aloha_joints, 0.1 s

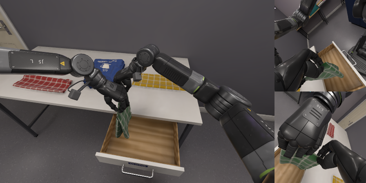R joints 70 17 -62 82 78 -72 -17, 503 39 1061, 0 0 -100, 27 96 0, 0, tips 16 42 123, 21 58 125, 4 57 125, -13 53 122, -27 54 110. L joints 114 34 -125 103 -39 41 118, 399 61 1061, 0 -1 -100, 17 99 0, 1, tips 16 -42 122, 21 -58 124, 4 -58 125, -13 -55 122, -28 -56 109. Torso joints 390. Base. Head -3 45. Camera 75 -3 1485, 71 -4 -71, -5 -100 0
[1.989, 0.593, -2.183, 1.804, -0.674, 0.719, 2.058, 0.01, 0.016, -0.042, 0.122, 0.021, -0.058, 0.124, 0.004, -0.058, 0.125, -0.013, -0.055, 0.122, -0.028, -0.056, 0.109, 1.227, 0.290, -1.087, 1.431, 1.356, -1.261, -0.299, 0.00, 0.016, 0.042, 0.123, 0.021, 0.058, 0.125, 0.004, 0.057, 0.125, -0.013, 0.053, 0.122, -0.027, 0.054, 0.110, 0.390, 0.000, 0.000, 0.000, -0.051, 0.780]

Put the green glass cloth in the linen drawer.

[1.977, 0.635, -2.212, 1.847, -0.701, 0.694, 2.042, 0.00, 0.016, -0.050, 0.119, 0.020, -0.052, 0.122, 0.005, -0.056, 0.123, -0.012, -0.055, 0.122, -0.028, -0.057, 0.109, 1.198, 0.271, -1.108, 1.452, 1.318, -1.235, -0.266, 0.00, 0.016, 0.052, 0.119, 0.020, 0.049, 0.122, 0.004, 0.052, 0.123, -0.013, 0.053, 0.121, -0.027, 0.054, 0.110, 0.390, 0.000, 0.000, 0.000, -0.051, 0.781]
